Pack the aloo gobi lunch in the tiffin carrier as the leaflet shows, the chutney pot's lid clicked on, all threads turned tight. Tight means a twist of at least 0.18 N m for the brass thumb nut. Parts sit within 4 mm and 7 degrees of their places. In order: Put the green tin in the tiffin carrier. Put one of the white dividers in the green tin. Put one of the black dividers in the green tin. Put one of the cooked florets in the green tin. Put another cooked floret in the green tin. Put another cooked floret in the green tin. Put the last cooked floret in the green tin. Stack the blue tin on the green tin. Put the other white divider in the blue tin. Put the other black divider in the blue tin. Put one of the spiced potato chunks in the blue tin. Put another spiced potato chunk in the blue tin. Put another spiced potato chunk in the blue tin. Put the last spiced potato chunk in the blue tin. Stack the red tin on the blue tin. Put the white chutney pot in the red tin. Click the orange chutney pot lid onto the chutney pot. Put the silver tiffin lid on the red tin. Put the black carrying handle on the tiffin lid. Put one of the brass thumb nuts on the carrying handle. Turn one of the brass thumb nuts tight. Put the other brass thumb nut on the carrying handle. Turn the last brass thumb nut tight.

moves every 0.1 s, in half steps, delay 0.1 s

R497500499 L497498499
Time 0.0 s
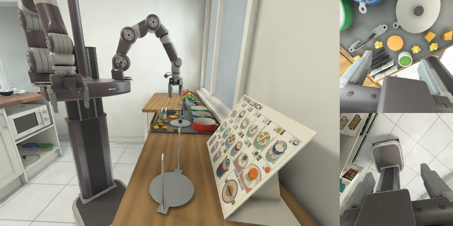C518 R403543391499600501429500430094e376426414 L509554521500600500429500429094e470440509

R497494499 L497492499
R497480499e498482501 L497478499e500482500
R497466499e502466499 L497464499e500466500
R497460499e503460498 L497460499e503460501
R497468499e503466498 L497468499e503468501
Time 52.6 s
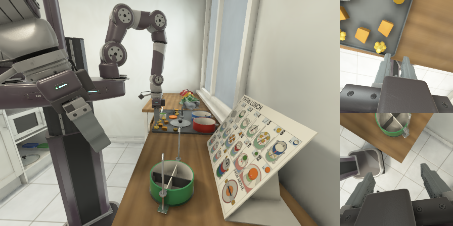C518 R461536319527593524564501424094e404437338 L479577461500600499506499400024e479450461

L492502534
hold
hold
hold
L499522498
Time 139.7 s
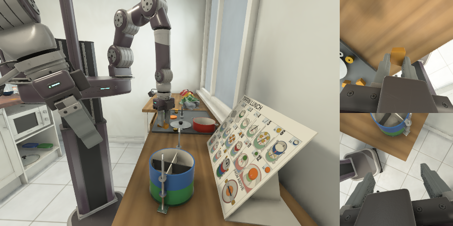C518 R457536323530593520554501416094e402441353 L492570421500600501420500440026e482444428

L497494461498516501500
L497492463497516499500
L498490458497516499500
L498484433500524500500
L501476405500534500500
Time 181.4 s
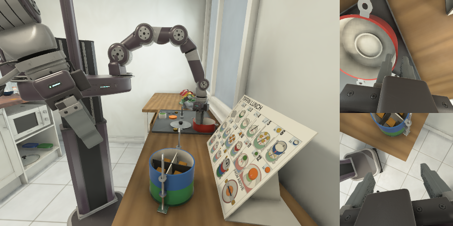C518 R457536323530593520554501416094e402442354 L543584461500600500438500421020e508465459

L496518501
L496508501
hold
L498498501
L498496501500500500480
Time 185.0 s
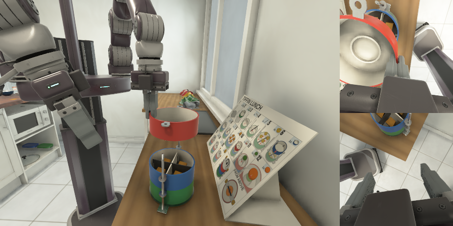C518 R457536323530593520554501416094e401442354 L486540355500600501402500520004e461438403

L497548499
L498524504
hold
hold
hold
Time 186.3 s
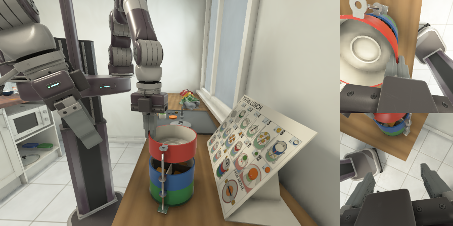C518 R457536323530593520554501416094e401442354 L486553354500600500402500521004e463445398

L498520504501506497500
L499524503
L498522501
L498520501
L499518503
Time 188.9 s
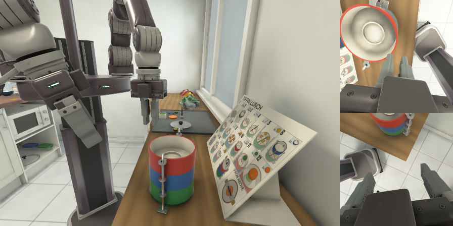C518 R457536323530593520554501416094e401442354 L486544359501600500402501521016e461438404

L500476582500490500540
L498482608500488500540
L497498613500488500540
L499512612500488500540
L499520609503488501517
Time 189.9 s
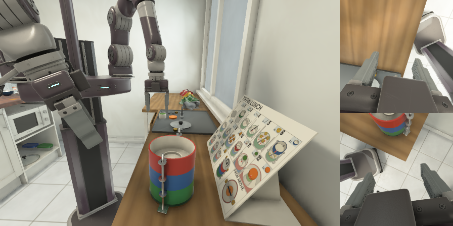C518 R457536323530593520554501416094e402442353 L486549412500600499400500501070e463427429

L498528608502488499500
L498530608502488499500
L498530610502488499500
L496528609502486499500
L497526606500488500500
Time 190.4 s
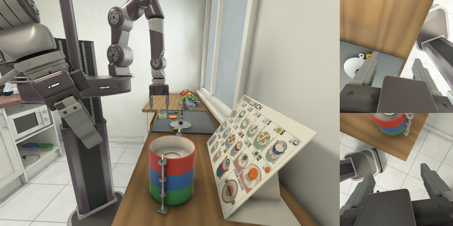C518 R457536323530593520554501416094e402442353 L485557441501600500401501490070e473430442

L500524607500488500500
L502522610503488501500
L500520611504488499500
L499520609503488498500
L501522608502488499500
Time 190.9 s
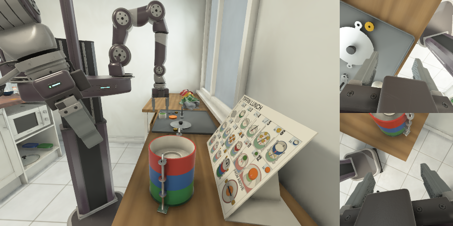C518 R457536323530593520554501416094e402442353 L485566469500600499402500479070e479438466

L503524611503488501500
L503524611504488499500
L503524611504488499500
L500524611503488501500
L499524609503486501500
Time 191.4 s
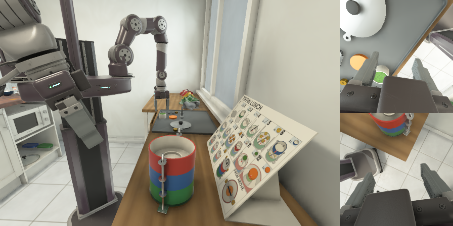C518 R457536323530593520554501416094e402442353 L485574498501600498405500468070e479446492

L498524608503488501500
L500522604503490501500
L503518583502490499500e487524545
L502510559502492499500
L505502535
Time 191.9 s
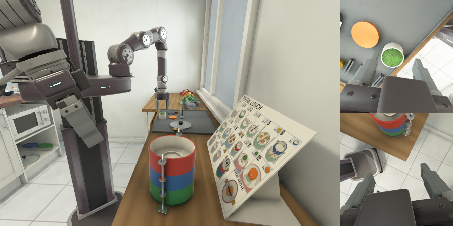C518 R457536324530593520554501416094e402442353 L484581522499600500409499458070e479454513

hold
hold
hold
hold
hold
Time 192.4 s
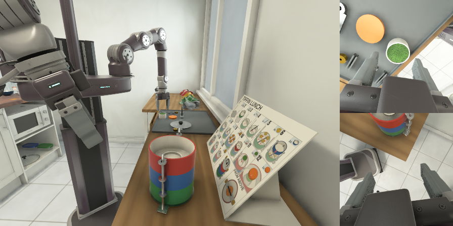C518 R457536323530593520554501416094e402442353 L485581526500600500409500458070e478455515

L494498499
hold
hold
hold
L498520497
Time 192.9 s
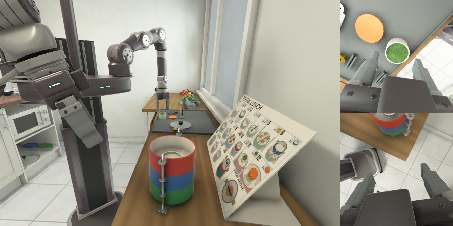C518 R457536323530593520554501416094e402442353 L484581525500600500409500458070e478455515

L495538496
L496540498
L497534499
L497528499
L497518499
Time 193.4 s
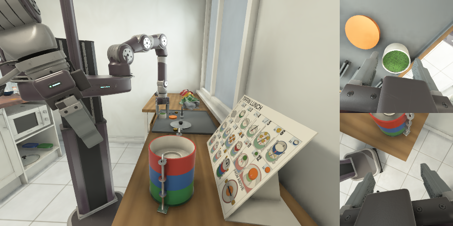C518 R457536323530593520554501416094e402442353 L484591525500600500409500458070e479463517

L498508497
Le492504491
L498498501
Le489500491
L497498499499500498481
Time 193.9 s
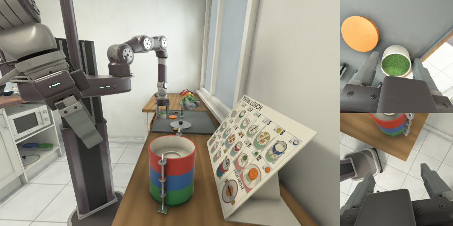C518 R457536323530593520554501416094e402442353 L484593525500600500409500458070e480466518

Le490502490
Le490502490
Le492502491
L500486493499500498495
L500464478
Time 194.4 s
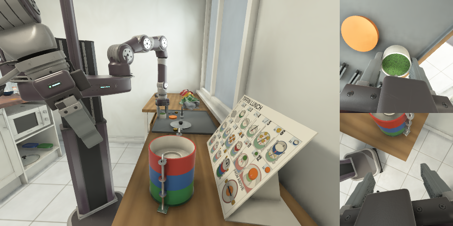C518 R457536323530593520554501416094e402442353 L484592525500600500409500458055e480466518

L502456453
L504460420
L504468403
L504470396
L504472396
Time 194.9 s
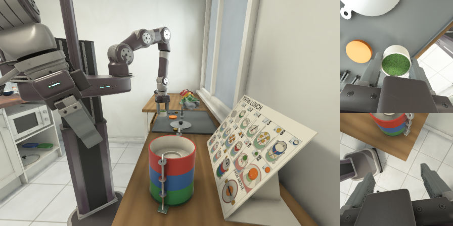C518 R457536323530593520554501416094e402442353 L486582506500600500409501458055e485456508

L501472395498500501500
L503470394
L503468394
L504468396
L503470394
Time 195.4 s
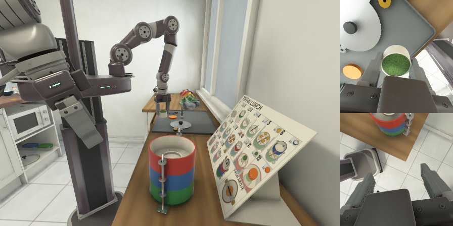C518 R457536323530593520554501416094e402442353 L487574478500600501409500458055e497448484

L504470396
L504470396
L503468394
L504468396
L504470396
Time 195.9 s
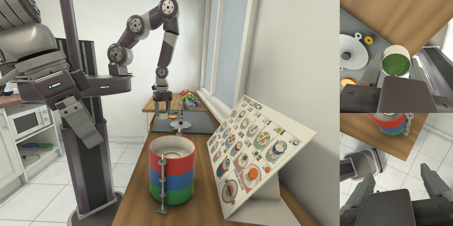C518 R457536323530593520554501416094e402442353 L489566449500600501409501458055e496440450

L505470397
L505470397
L507468396
L507468396
L509466395
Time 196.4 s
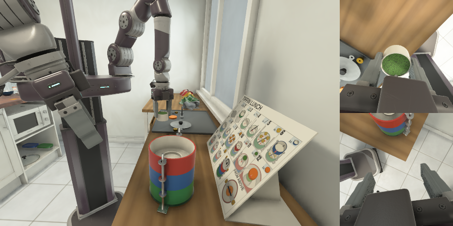C518 R457536323530593520554501416094e402442353 L491558421500600500410500457055e483432427

L506468395
L505470393
L505470393
L506470395
L510472394
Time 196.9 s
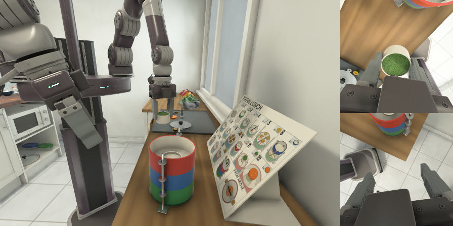C518 R457536323530593520554501416094e402442353 L493550392500600501409501458055e472430416

L514476392
L519482396
L525488394
L526504400
L527526412
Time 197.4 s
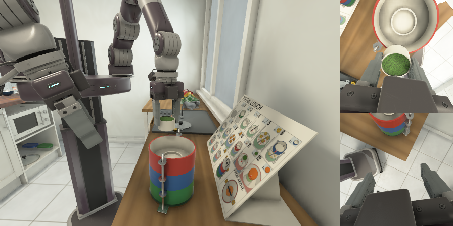C518 R457536323530593520554501416094e402442353 L498546363499600501409500458055e470438405

L523540434
L512542465
L502532489
L500514500
L499502503499500498500
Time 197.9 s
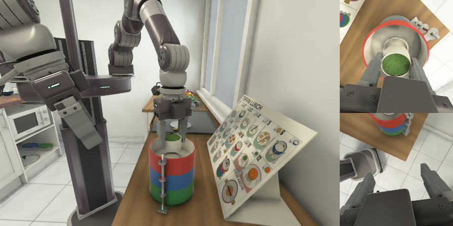C518 R457536323530593520554501416094e402441354 L502556351500600501409500458055e473452395

hold
L498498501
hold
hold
hold
hold
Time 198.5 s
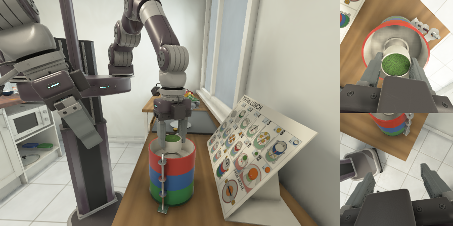C518 R457536323530593520554501416094e402442353 L502556351500600500409500458055e473453395

hold
L499496503
L501496504
hold
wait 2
L498516501
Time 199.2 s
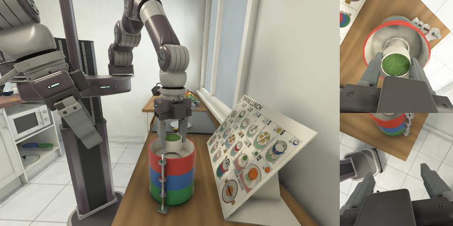C518 R457536323530593520554501416094e402442353 L502556351500600500409500458055e473452395

L498534501
L498538501
L498532501
L497522502
L498516504
